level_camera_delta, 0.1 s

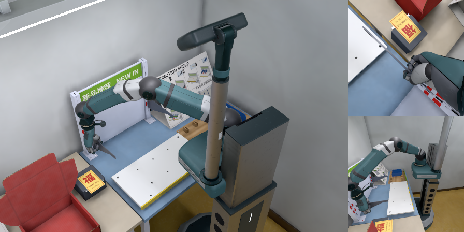R -356 1322 1242, 47 78 42, -53 63 -58, 0, tips 19 59 114, 23 61 91, 5 64 95. Base. Camera 1466, 0 68 74, 100 0 0

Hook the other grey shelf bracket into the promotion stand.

R489499508500500501500t501508494i500499501m500499501 B500500500
